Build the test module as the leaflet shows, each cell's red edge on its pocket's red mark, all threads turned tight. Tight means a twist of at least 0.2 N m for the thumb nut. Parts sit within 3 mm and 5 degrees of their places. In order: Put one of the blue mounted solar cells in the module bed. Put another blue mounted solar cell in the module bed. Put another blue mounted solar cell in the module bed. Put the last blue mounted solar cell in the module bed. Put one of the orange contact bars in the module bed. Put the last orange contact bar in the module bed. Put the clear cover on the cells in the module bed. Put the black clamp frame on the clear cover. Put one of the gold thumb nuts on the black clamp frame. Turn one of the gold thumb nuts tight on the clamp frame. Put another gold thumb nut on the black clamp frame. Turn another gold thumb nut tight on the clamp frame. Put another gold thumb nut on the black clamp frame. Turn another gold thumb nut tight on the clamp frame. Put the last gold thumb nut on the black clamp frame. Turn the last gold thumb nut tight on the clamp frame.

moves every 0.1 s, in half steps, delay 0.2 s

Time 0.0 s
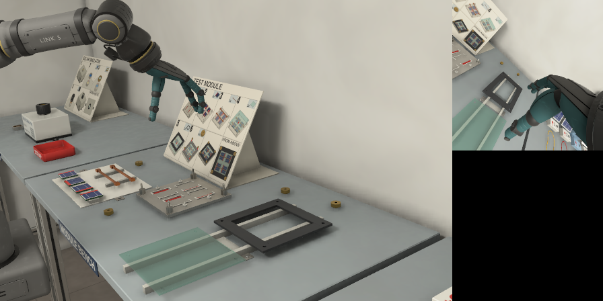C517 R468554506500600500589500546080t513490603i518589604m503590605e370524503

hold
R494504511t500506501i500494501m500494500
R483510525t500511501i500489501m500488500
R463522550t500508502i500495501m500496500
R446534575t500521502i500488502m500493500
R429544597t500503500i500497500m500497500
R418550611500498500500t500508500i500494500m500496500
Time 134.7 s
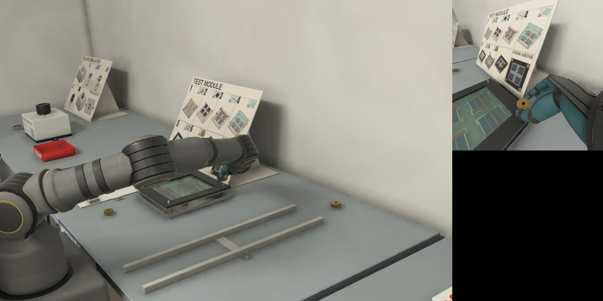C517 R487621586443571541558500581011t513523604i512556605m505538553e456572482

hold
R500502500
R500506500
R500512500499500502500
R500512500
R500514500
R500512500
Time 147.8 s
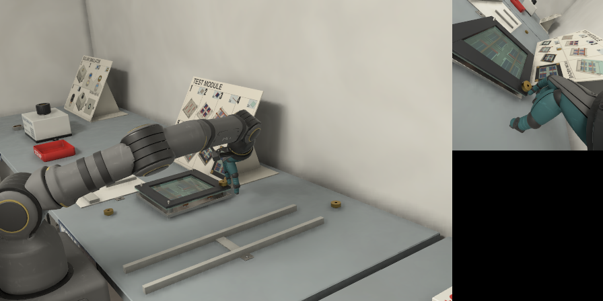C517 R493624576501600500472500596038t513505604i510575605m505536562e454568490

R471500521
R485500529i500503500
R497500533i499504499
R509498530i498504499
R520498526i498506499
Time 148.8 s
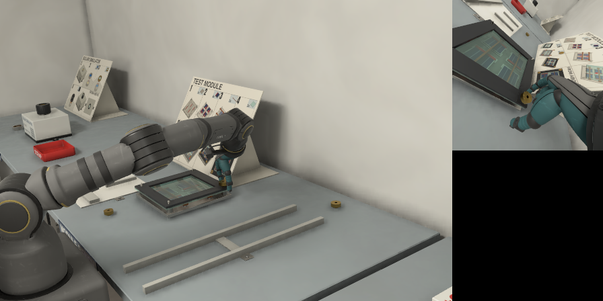C517 R489624582500600500471500596039t512505604i513578605m505536562e453570495

R509500466i500494501
R494500465i501493501
R482498468i502492501
R469498478i503492501
R459500491
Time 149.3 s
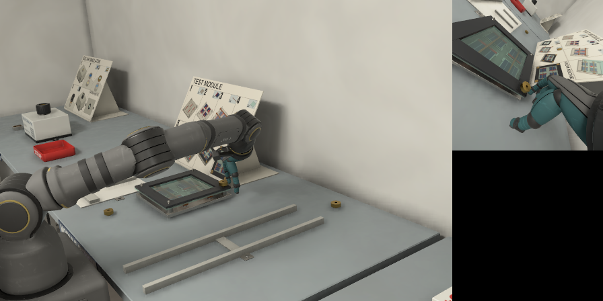C517 R493624577500600500472500596040t513505604i510578605m505536562e454570492

R461498508i503499501
R470500519
R484500530i501502500
R497500533i500504500
R511500531i499505499
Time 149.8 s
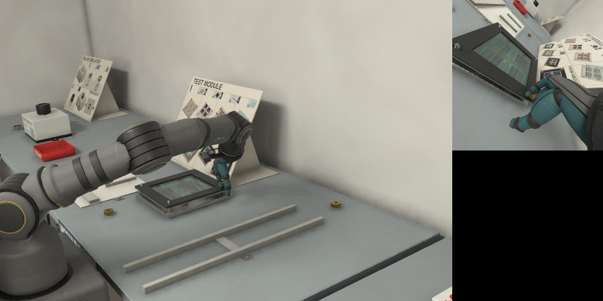C517 R487624575500600500471500596035t512505604i514568606m505536562e453566487

R520500526i498507499
R530500516i498507499
R535500504
R533500490i498500500
R526500480i498497500
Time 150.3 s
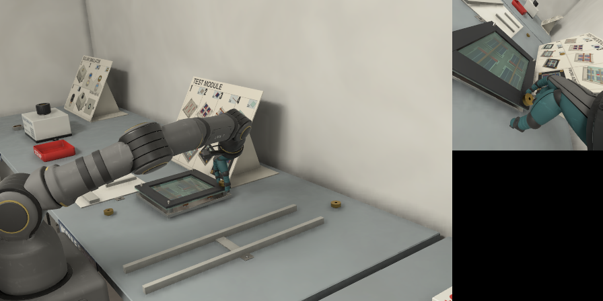C517 R487624581500600500470500596038t512505604i514576605m505536562e453569494

R518500471
R509498466i499494501
R494498465i501492501
R482498468i502490501
R467500477i503491501
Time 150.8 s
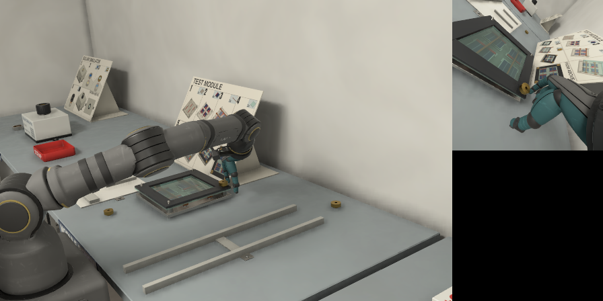C517 R493624578500600500471500596041t513505604i510580604m505536562e454570494

R459500491i503494501
R464498507i503499501
R471498521i501502500
R482500529i500504500
R494500533i499505500
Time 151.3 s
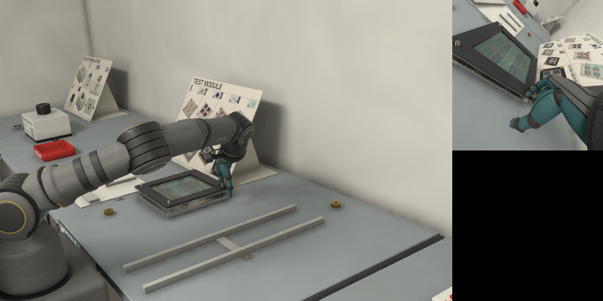C517 R488624575500600500471500596035t512505604i513568606m505536562e453566487

R511500531i499506500
R523500526i498507499
R532500515i498506499
R535500504
R532498492
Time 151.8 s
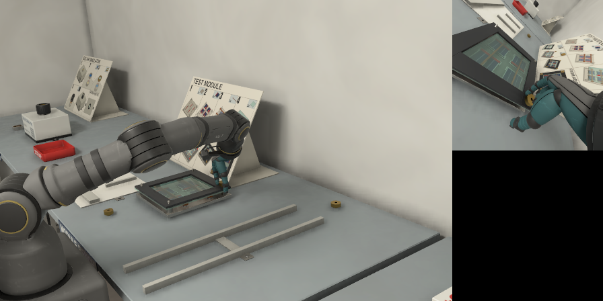C517 R486624580500600500470500596037t512505604i514574606m505536562e453568493

R528498481i499497500
R517500472i499496500
R509500466i500494500
R494500465i501492501e506490459
R482498465i503491501
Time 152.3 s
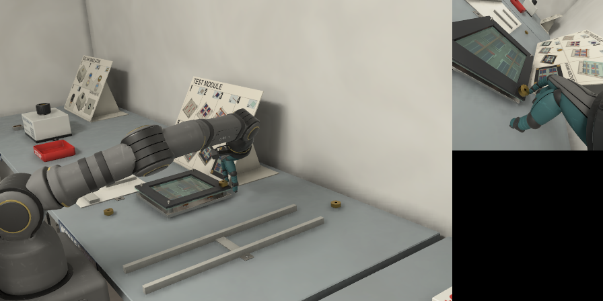C517 R492624580500600500471500596040t512505604i511579604m505536562e453570495

R465498473i503491501
R452500483i503494501
R455498503i502498501
R461498520i500502500
R476498537i500504500
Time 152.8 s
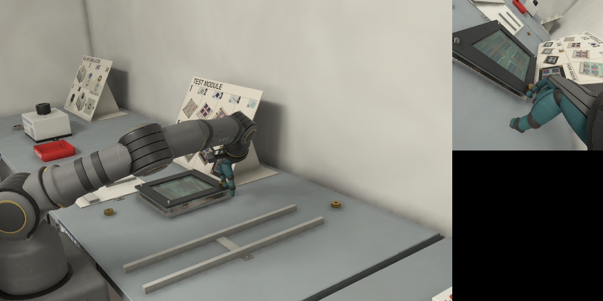C517 R490624574500600500472500596036t512505604i512571605m505536562e454567487

R490500548
R510500556
R520500559
R519500543
R511500524
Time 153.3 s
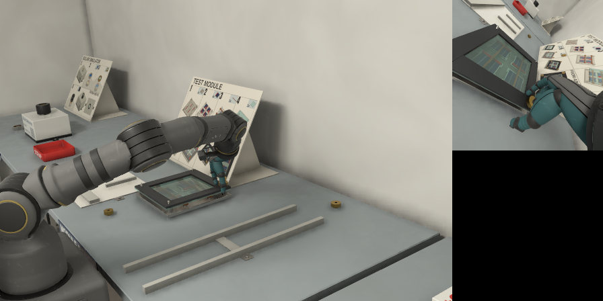C517 R484624581500600500471500596037t512505604i513573605m505536562e453567491

hold
hold
hold
hold
hold
R518498481
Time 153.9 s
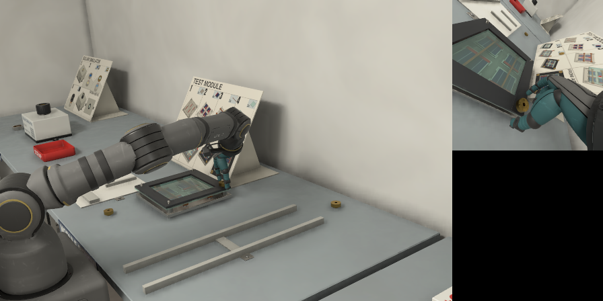C517 R487624586500600500471500596037t512505604i513573605m505536562e452570499

R533498465
R537498456
R529498459
R517498462
R507500462
R494500462i501494501
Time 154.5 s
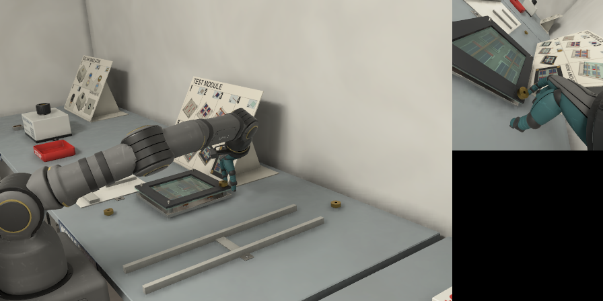C517 R492624581500600500471500596039t512505604i512577605m505536562e453571496

R480498467i502492501
R466498478i503492501
R456500491
R455500505i503498500
R461500518i502500500e498494496
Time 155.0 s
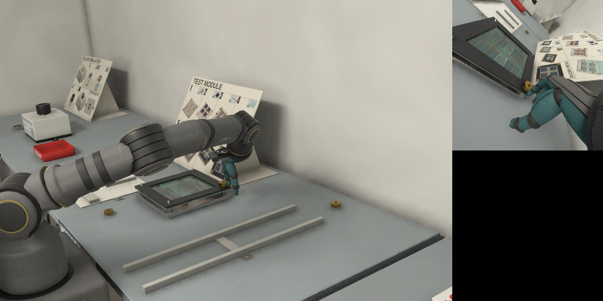C517 R491624575500600500472500596036t513505604i511571605m505536562e454567489

R472500532i500502500
R488498544i499504500
R508498555
R518498558
R517500544
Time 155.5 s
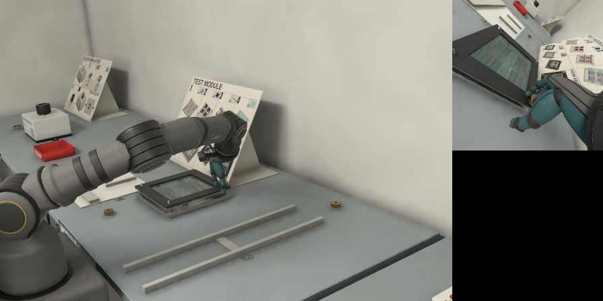C517 R484624578500600500471500596036t512505604i514571606m505536562e453566489

R511500524
hold
hold
hold
hold
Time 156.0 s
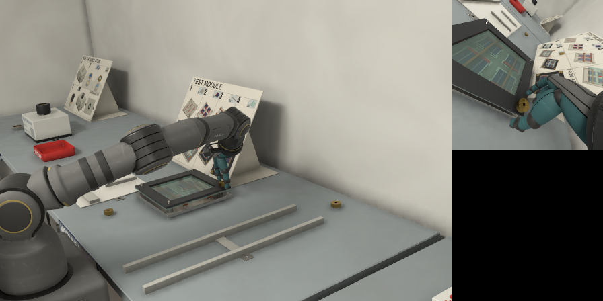C517 R487624586500600500471500596037t512505604i513573605m505536562e452570499

hold
R498498499500512500500t500506500i500495500
R498500499500522500500t500512500i500489500
R500500497500522500500t500512500i500488500
Rt500511500i500488500
R501498498t500509500i500488500
Rt500509500i500489500
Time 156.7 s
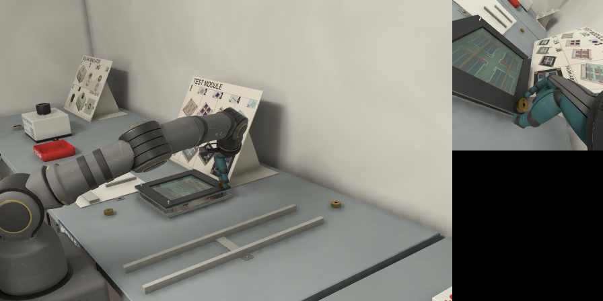C517 R487624586500600500479500598023t512514604i513564606m505536562e452568497

R500498500t500510500i500499500
Rt501507498i502489496m500500499
Rt503522491i505474488m500500498
Rt504533482i507462478m500500497
Rt505535482m500500497
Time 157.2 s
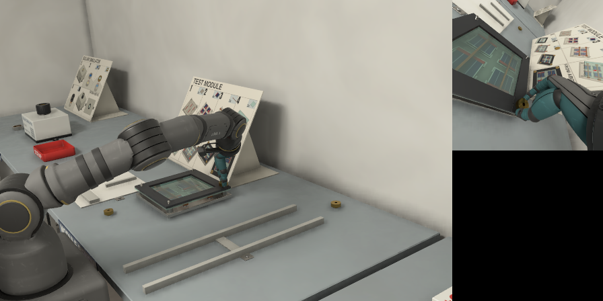C517 R487624586500600500481500598010t513523605i513556606m505536562e452567496

Rt504536481i508463478m500500497
Rm500500497
hold
Ri508462478m500500497
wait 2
R500498500500502500500m500501498
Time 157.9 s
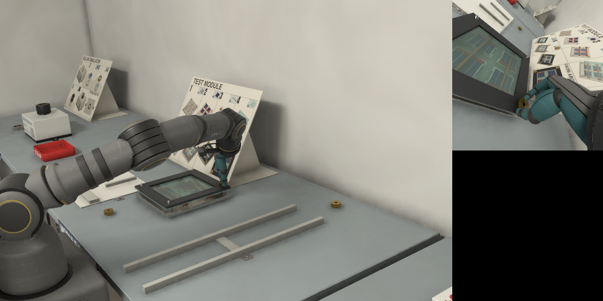C517 R487624586500600500481500598009t513524604i513555605m506536556e452568496

R500498500500508500500
R500498500500516500500
R501498498500526500500
R501498498500536500500
R501498498500542500500
R501498498500544500500
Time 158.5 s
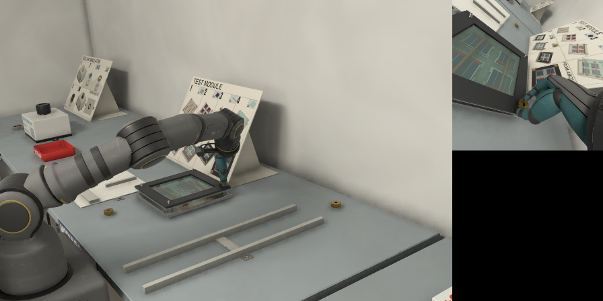C517 R487624586500600500489500599009t512524604i513555605m506537553e452566495

R501498498500544500500
R501498498500544500500
R504498498500544500500t511536481i507463478m500501499
R504498498500542500500
R504496498501534498500
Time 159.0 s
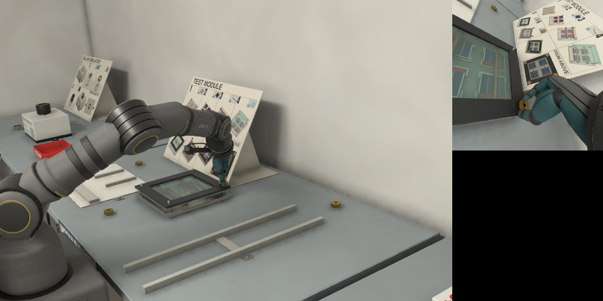C517 R486624587500600500518500598009t507524603i514554605m506537553e448557494

R502496497501524498500
hold
Rt513536481
R502498497
hold
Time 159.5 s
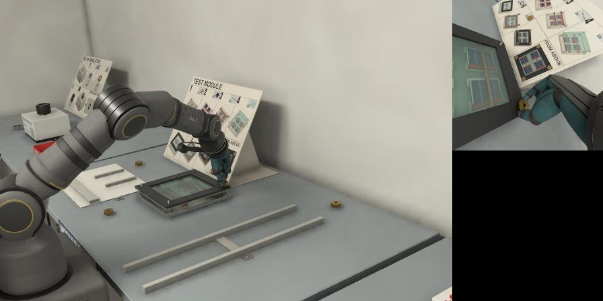C517 R486624587500600501538499592009t508524603i514554605m506538552e443550497

hold
hold
hold
hold
Rt511537480i507464479
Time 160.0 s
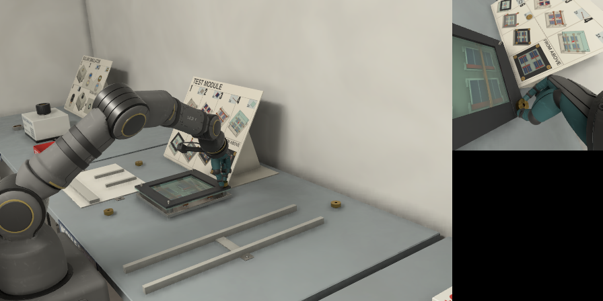C517 R487624587500600501539499592010t510524604i514554605m506538552e443550497

hold
hold
R501498498499506502500
R500498497499512502500
R500498497498522499500
R498498499498528499500
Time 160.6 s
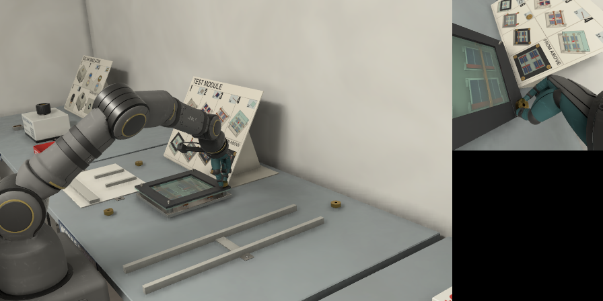C517 R487624586500600501540500592010t512523604i513554605m506538552e442550497

R500498497500534500500
R500498497500538500500
R500498497500540500500
R500498497500542500500
R500498497500542500500
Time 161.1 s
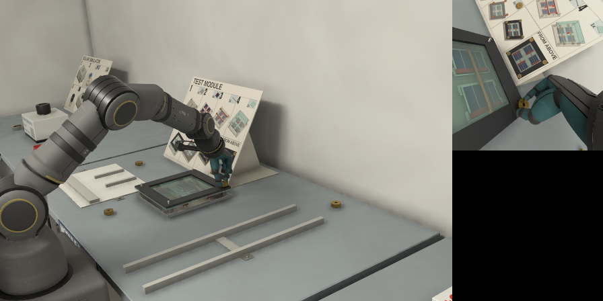C517 R487624586500600500556500583010t512524604i513554605m506538552e437546502

R500498497500542500500
R500498497498542499500
R501498498498540499500
R501496498498534499500t513537480e476498524
R501496496500526500500
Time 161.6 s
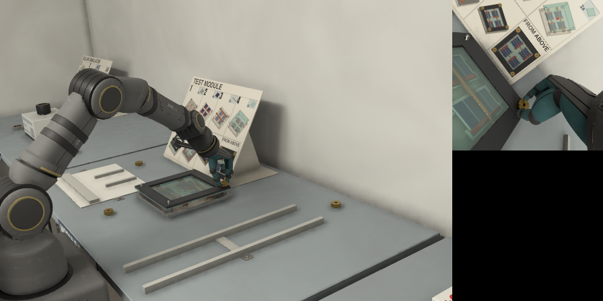C517 R487624587500600500575500567010t510524604i513554605m506538552e429542509

hold
hold
R500498497
hold
hold
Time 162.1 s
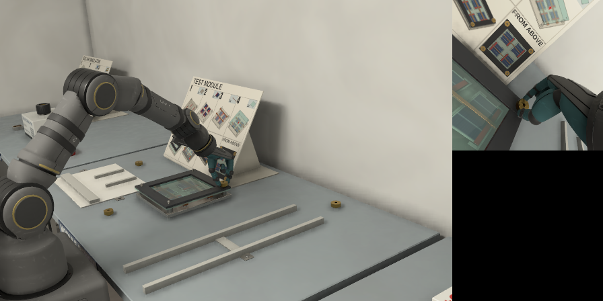C517 R487624587500600500586500552010t510524604i514554605m506538552e426542513

hold
Rt515537479
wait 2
Rt508521493i503480493
Rt498500500i500499500
Rt498499500i499501500
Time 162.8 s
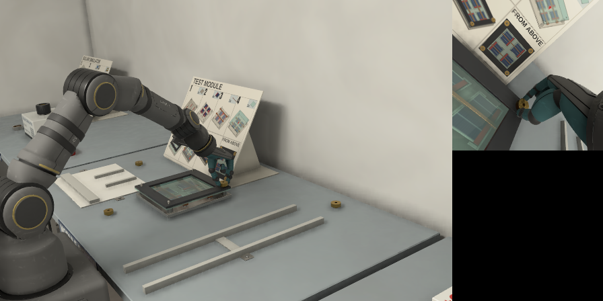C517 R487624586500600500586500552010t511524604i514554605m506538552e426542513

R500498500500502500500t499498500i499501500
Ri499501499
Rt501498499i500501499
Rt502492500i500508500m500499504
Rt502491501i499512500m500499505
